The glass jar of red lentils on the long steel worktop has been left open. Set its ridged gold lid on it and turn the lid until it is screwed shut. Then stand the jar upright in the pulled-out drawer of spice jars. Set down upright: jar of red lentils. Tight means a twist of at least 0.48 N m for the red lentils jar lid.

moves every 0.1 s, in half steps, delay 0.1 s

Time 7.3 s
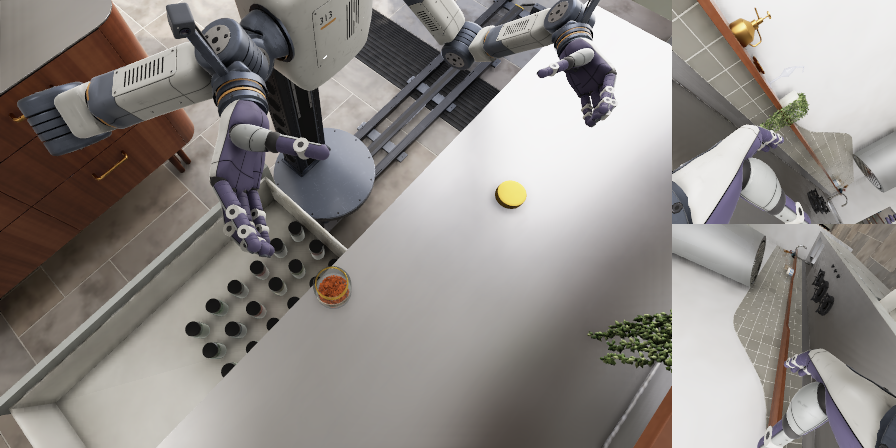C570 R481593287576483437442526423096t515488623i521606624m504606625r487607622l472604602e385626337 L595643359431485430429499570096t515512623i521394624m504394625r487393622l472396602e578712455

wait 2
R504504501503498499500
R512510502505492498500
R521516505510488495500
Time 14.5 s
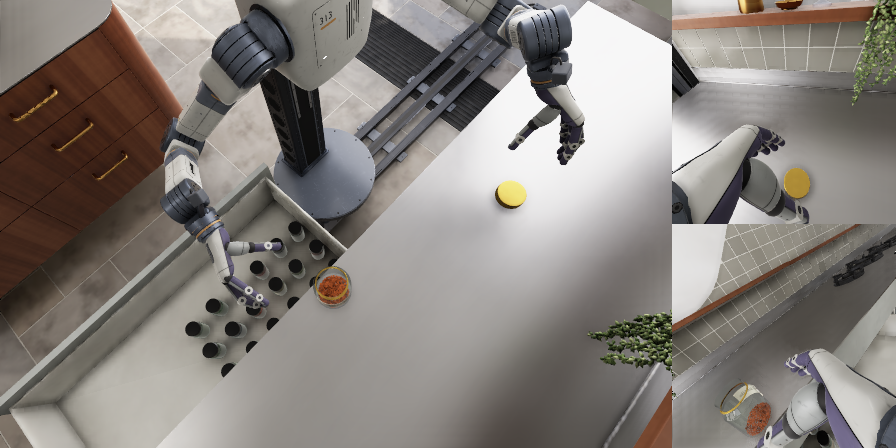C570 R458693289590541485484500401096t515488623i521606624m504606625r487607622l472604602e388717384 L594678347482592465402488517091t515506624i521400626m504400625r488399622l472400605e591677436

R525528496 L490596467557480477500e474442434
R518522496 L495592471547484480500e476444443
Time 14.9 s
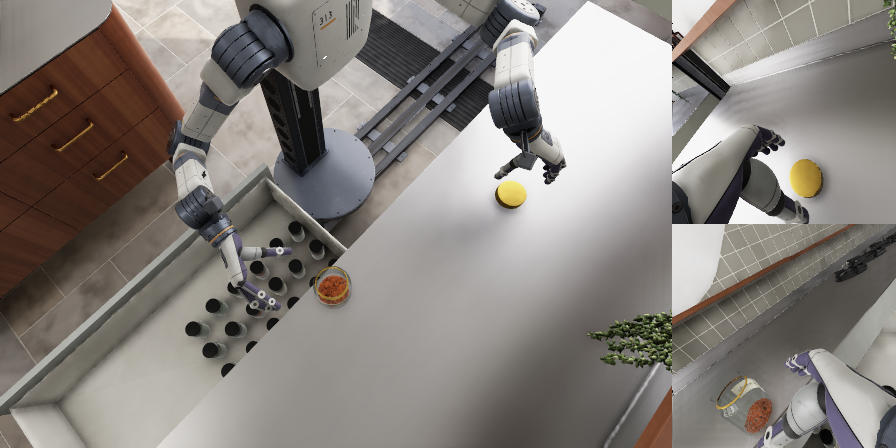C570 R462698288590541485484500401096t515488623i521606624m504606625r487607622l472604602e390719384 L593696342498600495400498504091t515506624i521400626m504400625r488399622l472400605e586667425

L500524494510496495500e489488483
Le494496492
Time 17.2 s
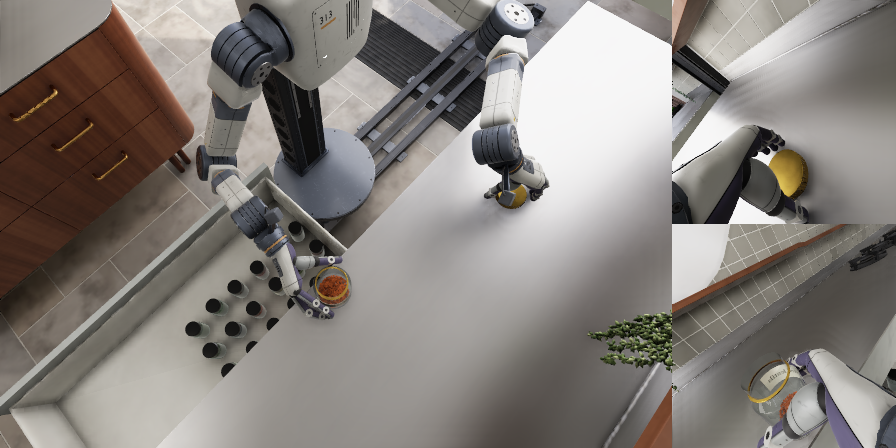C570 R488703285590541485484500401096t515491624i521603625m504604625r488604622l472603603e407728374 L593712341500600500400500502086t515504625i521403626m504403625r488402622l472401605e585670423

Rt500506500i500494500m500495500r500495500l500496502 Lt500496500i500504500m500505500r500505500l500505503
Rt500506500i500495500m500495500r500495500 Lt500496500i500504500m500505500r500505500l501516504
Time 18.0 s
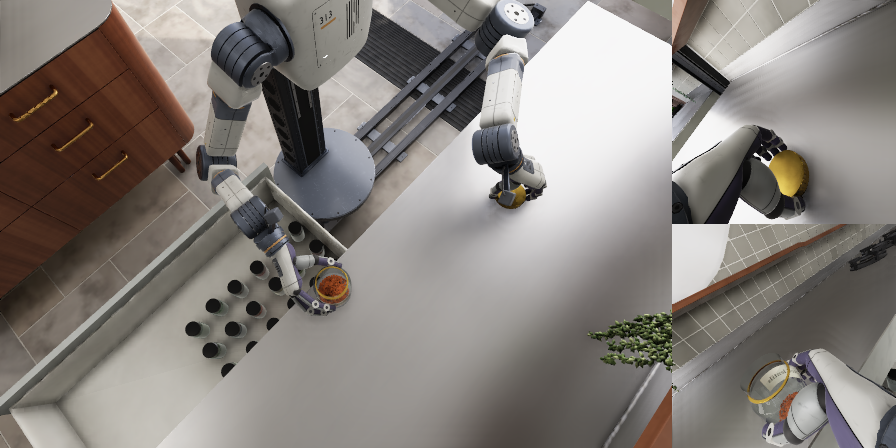C570 R488703285590541485484500401074t515502624i521591625m504592625r488592622l472594607e407728374 L594712341500600500400500502065t515494625i521413626m504415625r488414622l472418609e585670423

Rt500510501i500495501m500498500r500499500l500495502 Lt500501500i500504500m499500500r500505500l500505500
Rt501530498i500485500m500495499r500498500 Li500505500m500499500r500505500l500505500
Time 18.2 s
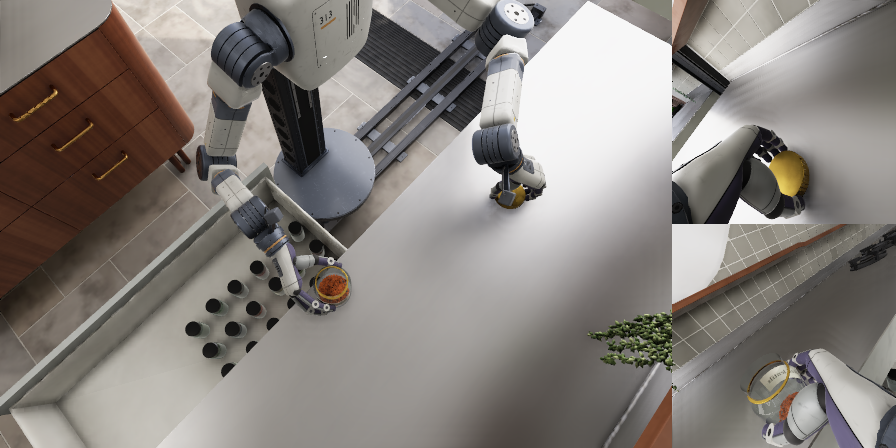C570 R488703285590541485484500401075t515501624i521592625m504590625r488590622l472595607e407728374 L594712341500600500400500502063t515494625i521416626m504416625r488417622l472419609e585670423

Rt503546492i500477499m500491499r500495500 Lr500505500l500504500
Rt503548490i499476498m500488499 Lt500490500i500503500m500503500r500502500l500497500
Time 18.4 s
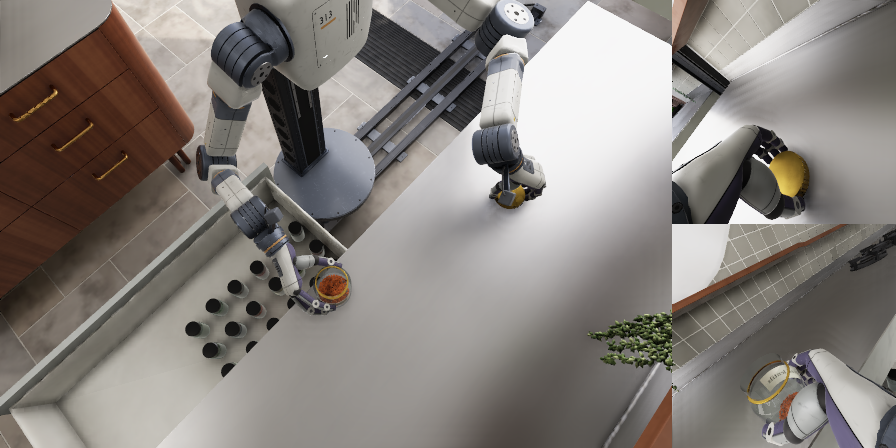C570 R488703285590541485484500401072t515504624i521591626m504591625r488591621l472589609e407728374 L594712341500600500400500502064t515496624i521418626m504415625r488420622l472422609e585670423

Ri499474498m500486499r500493500 Lt501472497i500510499m500508499
Lt503457491i499519497m500512498r500499500
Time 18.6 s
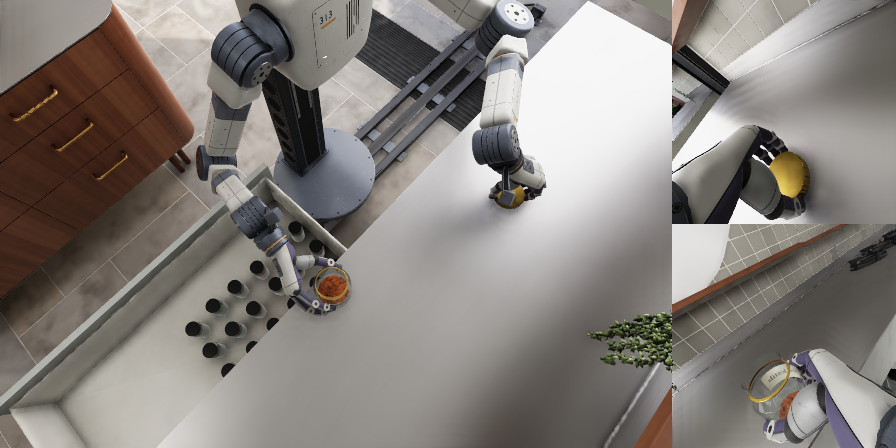C570 R488703285590541485484500401070t516506625i521591626m504591625r487591621l472588609e407728374 L594712341500600500400500502062t515494625i521418626m504416625r488422622l472421609e585670423

Lt503455489i499523496m501513497
R504496501 L500498500t503455488i499527495m501517497r500507499l500502500
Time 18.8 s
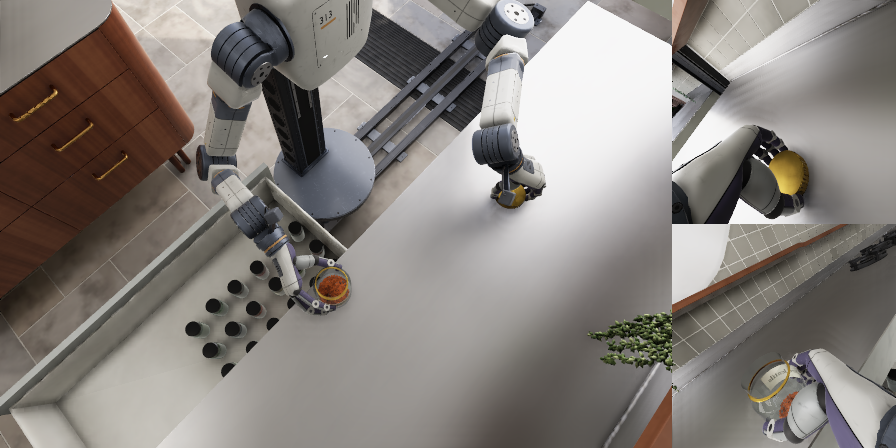C570 R488703285590541485484500401070t516505625i520591626m504591625r487591621l472588609e407728374 L594712341500600500400500502059t516490624i521417626m504416625r488421622l472419609e585670423

R512490508500498500500 L498492499l500503500
R528480523500496500500 L497480501500498500500
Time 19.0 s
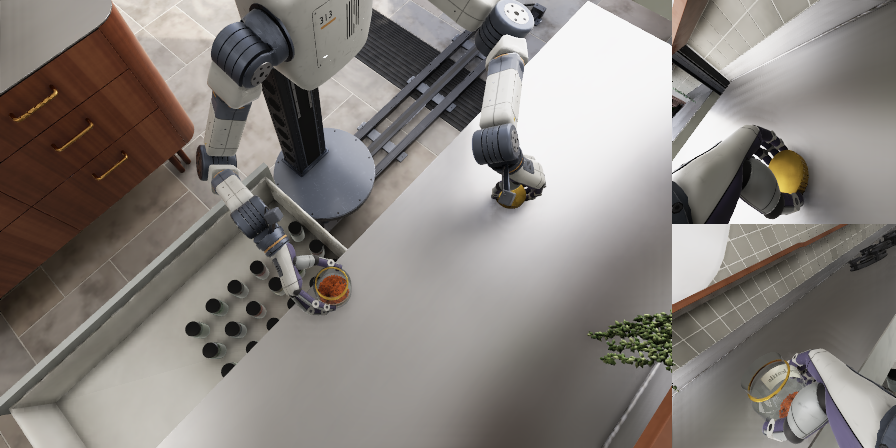C570 R488703285590541485484500401070t516506625i520591626m503591625r487591621l472588609e407728373 L593712341500600500400500502059t516490624i521417626m504416625r487422621l472420609e585670423

R550470539500494500500 L496466501r501506499
R573470557500492500500e538514483 L493450502500496500500e503464492
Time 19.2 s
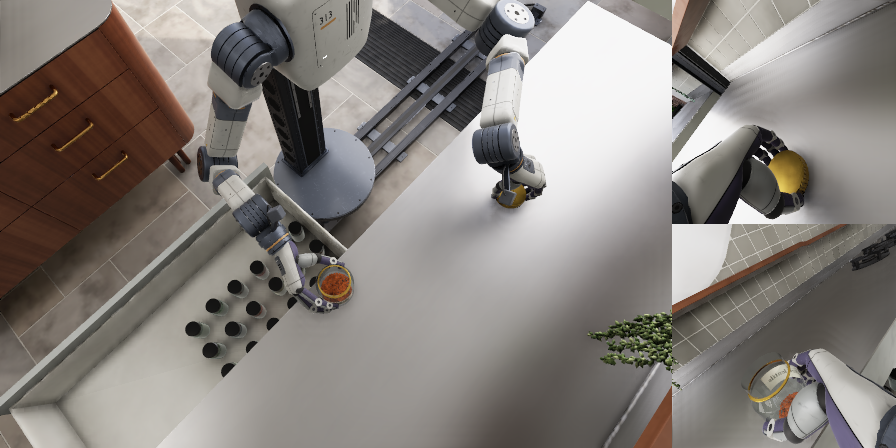C570 R491701287590541487485500401070t516506625i520591626m503591625r487591621l472588609e409728372 L593710341500600500400500501059t516490625i521418626m504416626r487423621l472422609e585669423

R593482573500490500500e549520492 L491436501500496500500e503440491
R605494581500488500500 L489424502500494500500e505420493
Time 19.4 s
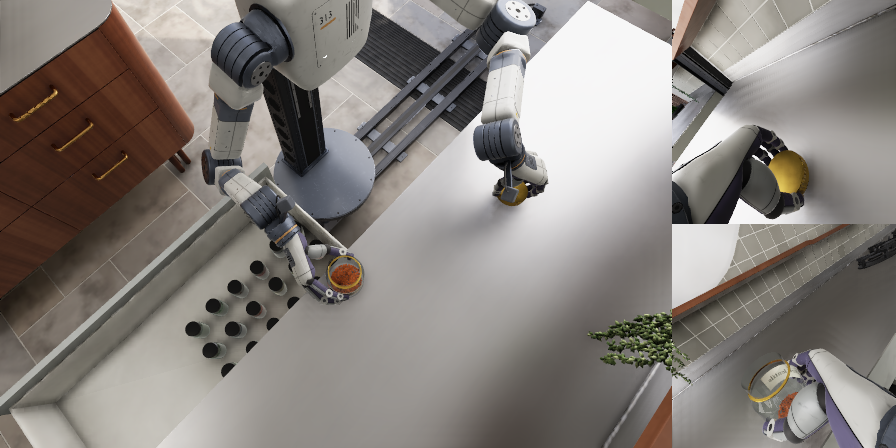C570 R499698293591541489488500401070t516506625i520591626m503591625r487591621l472588609e414730371 L592705341500600500400500500059t516491625i521418626m504416626r487423621l472422609e585664422

R610498585500486500500t501546490r501493500 L487412502500492500500
R610498585500486500500 L487406502500492500500e494406494
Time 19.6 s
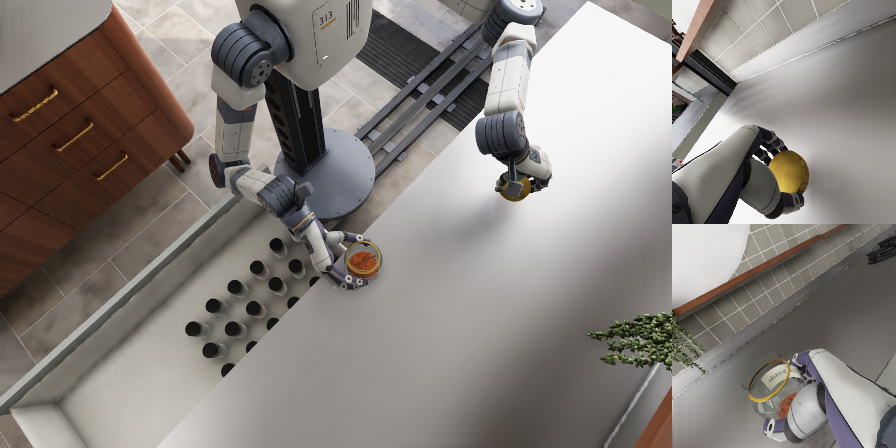C570 R509698301591541493492500400070t516506625i520591626m503591625r487591621l472588609e421732372 L591697341500600500400500498059t516491625i521418626m504416626r487423621l472422609e585656421

R608500584500486500500 L487408502502492501500e489400496
R610500585501486498500 L478408503500490500500e482398492
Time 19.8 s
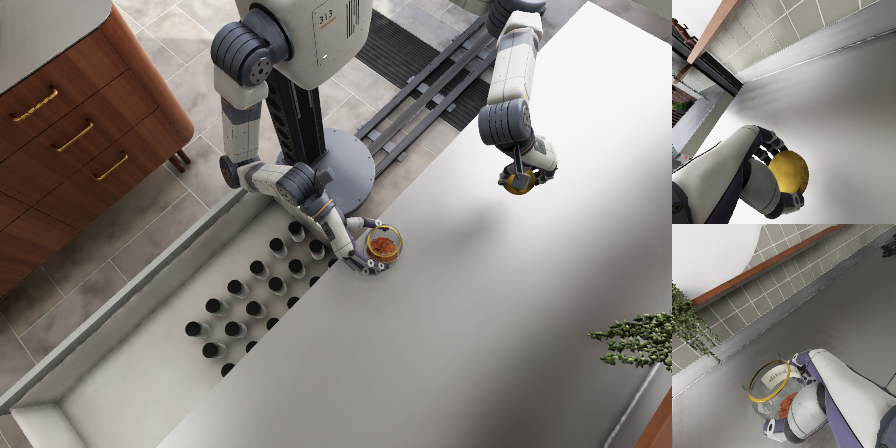C570 R520698309591541497496500400070t515505625i520591626m503591625r487591621l472588610e429735373 L590689341501600500400501495059t516491625i521418626m504416626r487423621l472422609e584646421

R610498585500486500500e565506502 L461416503499488502500e474410491
R608500584500486500500e548498477 L445434506500486500500e468420489
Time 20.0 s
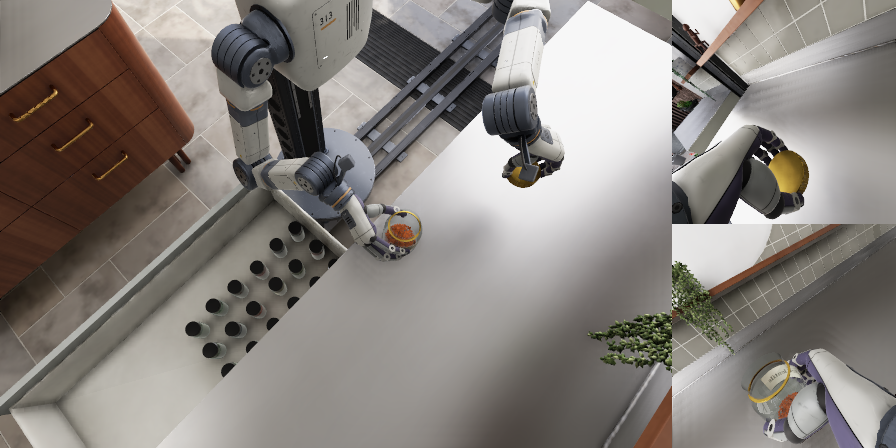C570 R531698318591541501501500400070t515505625i520591626m503591625r487591621l472588610e437736374 L588680342500600500400500492059t516491625i521418626m504416626r487423621l472422609e582638420

R608500584500486500500e550496467 L430452507500486500500e462428487
R606502584500488500500e554494466 L425476508502486501500e463446485
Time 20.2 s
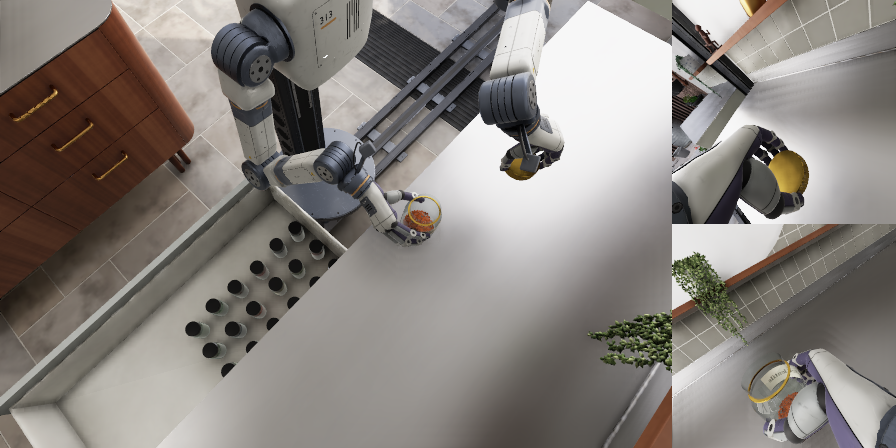C570 R541698326591541505505500400070t515505625i520591626m503591625r487591621l472588610e441736371 L582674342500600500401500487059t516491625i521418626m504416626r487423621l472422609e578631419

R607502582500488500500e558488461 L432494508502488501500e467458486
R595510573500490500500e547486461 L449510507502490501500e475476487
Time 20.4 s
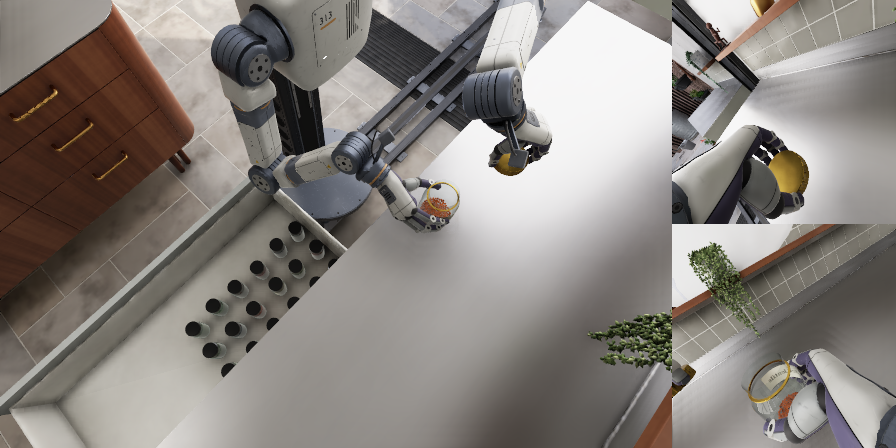C570 R552698334591541508509500400070t515505625i520591626m503591625r487591621l472588610e447735368 L575672343500600500402500482059t516491625i521418626m504416626r487423621l472422609e575626417

R577520559500492500500e536488470 L460520505500492500500
R549526541e518496490 L471526503
